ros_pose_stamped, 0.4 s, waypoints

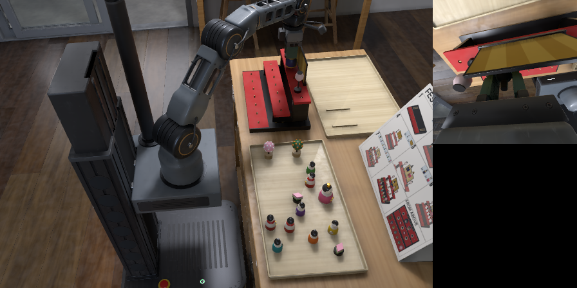R 479 357 191, 0 -1 -100, -4 -100 1, 26. Base. Camera 175 -831 962, 0 70 -72, 100 -6 -6
pose: {position: {x: 0.4792, y: 0.3572, z: 0.1915}, orientation: {x: 1.000, y: -0.019, z: -0.001, w: 0.004}}
gripper: {position: 0.0262}
base: {forward: 0.0000, left: 0.0000, turn_left: 0.000}

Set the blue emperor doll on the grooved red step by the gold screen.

pose: {position: {x: 0.4798, y: 0.3566, z: 0.1856}, orientation: {x: 1.000, y: -0.019, z: -0.001, w: 0.003}}
gripper: {position: 0.0208}
base: {forward: 0.0001, left: 0.0000, turn_left: 0.000}
